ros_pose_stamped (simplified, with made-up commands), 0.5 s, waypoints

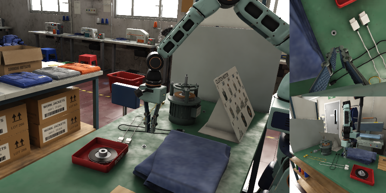R 526 206 71, 1 0 -100, 100 2 1, 12. Base. Camera 64 1067 520, 48 -82 -31, -86 -51 5
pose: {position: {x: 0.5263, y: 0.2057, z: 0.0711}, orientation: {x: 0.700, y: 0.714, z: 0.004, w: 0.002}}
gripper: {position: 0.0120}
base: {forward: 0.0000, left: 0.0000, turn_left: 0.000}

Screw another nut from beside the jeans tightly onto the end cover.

pose: {position: {x: 0.4970, y: 0.0692, z: 0.2004}, orientation: {x: 0.622, y: 0.783, z: -0.003, w: 0.004}}
gripper: {position: 0.0000}
base: {forward: 0.0000, left: 0.0002, turn_left: 0.000}
